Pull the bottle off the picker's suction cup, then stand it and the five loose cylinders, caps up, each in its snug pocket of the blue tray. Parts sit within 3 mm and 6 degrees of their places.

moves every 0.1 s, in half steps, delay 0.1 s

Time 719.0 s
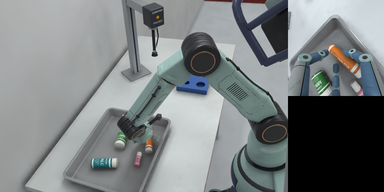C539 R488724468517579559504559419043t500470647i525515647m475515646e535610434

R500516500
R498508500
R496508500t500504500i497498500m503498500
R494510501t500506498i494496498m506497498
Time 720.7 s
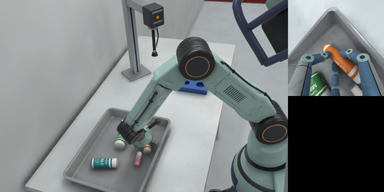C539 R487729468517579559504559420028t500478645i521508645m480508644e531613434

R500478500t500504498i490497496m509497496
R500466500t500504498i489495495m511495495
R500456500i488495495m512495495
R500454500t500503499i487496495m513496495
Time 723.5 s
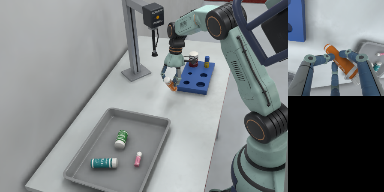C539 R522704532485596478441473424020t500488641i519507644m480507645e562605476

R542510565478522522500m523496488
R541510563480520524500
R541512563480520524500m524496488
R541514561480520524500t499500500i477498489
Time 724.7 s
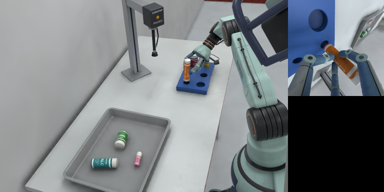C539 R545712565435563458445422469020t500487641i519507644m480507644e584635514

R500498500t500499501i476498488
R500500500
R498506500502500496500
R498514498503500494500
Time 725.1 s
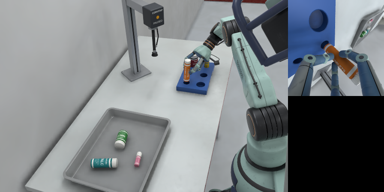C539 R545713565435564458444423468021t500486642i519507644m480507644e583635514

R498514496
R500512498502500498500
R500512500500500498500
R500514500
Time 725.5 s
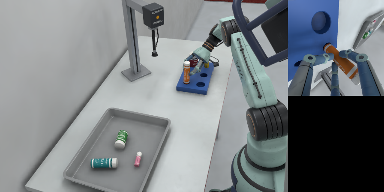C539 R545716565437566459443425468021t500486642i519507644m480507644e583635514

R500516500
R500516500
R500512500
R500508500
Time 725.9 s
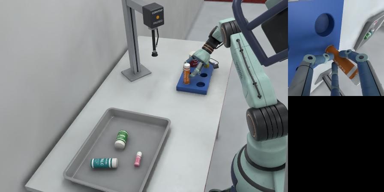C539 R545719565437566459443425468021t500486642i519507644m480507644e583637515

Rm526497487
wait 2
R500500500i488497495m512497495
Ri499500500m501500500
Rt500498500i502501500m498501500
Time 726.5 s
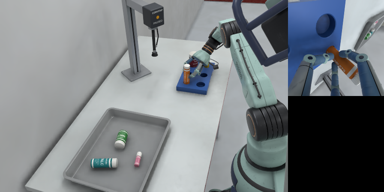C539 R545719565437566459442425468021t500486642i519506644m480507645e582637515

Rt500496500i503503500m496503500
Rt500492501i505505500m495505500
Rt500490503i505506501m496505501
Rt500491503i503505501m498505501
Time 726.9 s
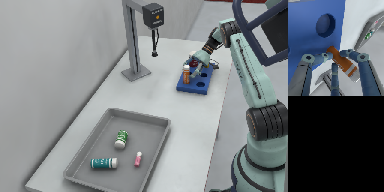C539 R545719565437566459442425468032t500479643i523510645m476510645e582637515

Rt500494503i502504502
Rt500496501m499502501
Rt500498501
hold
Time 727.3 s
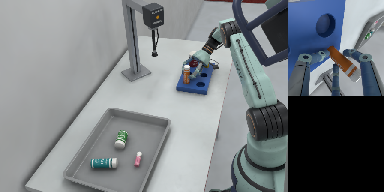C539 R545719565437566459442425468043t500471646i526515647m474514646e582637515

hold
R510472505t500499500
R521446512500502498500t500505500i495498500m504498500
R531448511497510492500t500505500
R537468505493520487500m504498500
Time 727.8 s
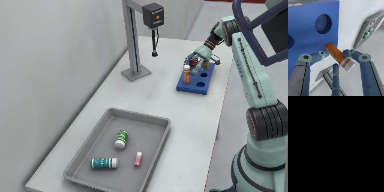C539 R548712567437567460441426469039t500473647i524514647m475514646e584635514

R538482497489526483500t500504499i494496498m506497499
R533490491486528479500t500501500i500499500m501500500
R527494484484526477500t500499500i501500500
R518496478484526477500
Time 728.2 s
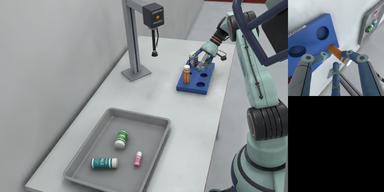C539 R555709566439572466427433488030t500477646i520511646m480512646e587628510

R512496475484526477500
R507494469482524477500
R501496464482522477500
R492496458482522477500
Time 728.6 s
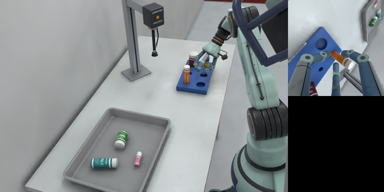C539 R558708559446578468416448514033t500475646i521512646m479512646e585619503

R486496455480522476500
R480496452480520476500
R473498446480520476500
R467498443478520476500
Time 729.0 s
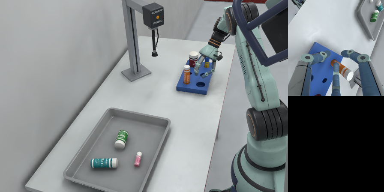C539 R554707548455582464412467535033t500475646i521512646m479512646e580613496

R461498437478518476500
R456498435478516474500
R450498432478516474500
R446500426480518474500
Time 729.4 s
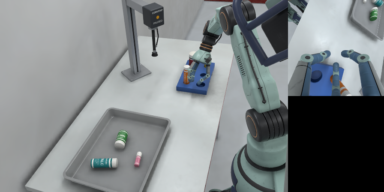C539 R545707533466583456414491550033t500475646i521512646m479512646e573609488

R441502423480518474500
R439504421480516474500
R437504419480516474500
R435504417480518474500
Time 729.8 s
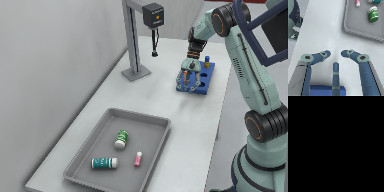C539 R534708518475582449421513560033t500475646i521512646m479512646e567607483

R433506415480518474500
R433506415482518473500
R433506415484518473500
R435508415484518475500
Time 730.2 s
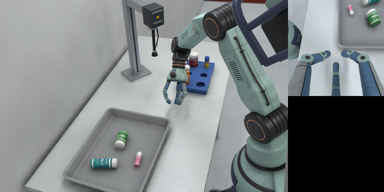C539 R519709499484579441435537566033t500475646i521512646m479512646e559606476

R434510413484520475500
R437512415484522475500
R437514415484522475500
R437514417484524475500
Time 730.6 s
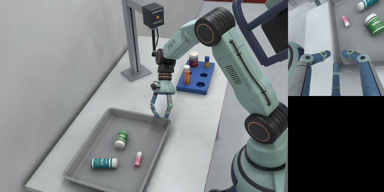C539 R505711480490574434454556569034t500475646i521512646m479512646e552607471

R439514421486526475500
R441516425486526475500
R444518426486526477500
R444520432486526477500
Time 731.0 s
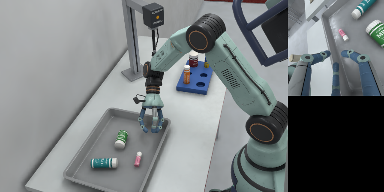C539 R491715460491568427483571569034t500475646i521512646m479512646e542611466

R447522440488526479500
R452522450488526481500
R463522463491522485500
R472520474493518489500
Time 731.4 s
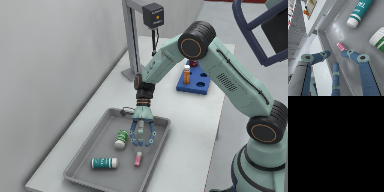C539 R481719450489564424504577564034t500475646i521512646m479512646e537615464

R485512487
R496504498500504500500
hold
hold
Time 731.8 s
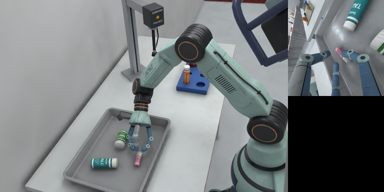C539 R479721447486563423511578562034t500475646i521512646m479512646e534617464

R500512496
R499526494498502500500
R500534496
R500536498
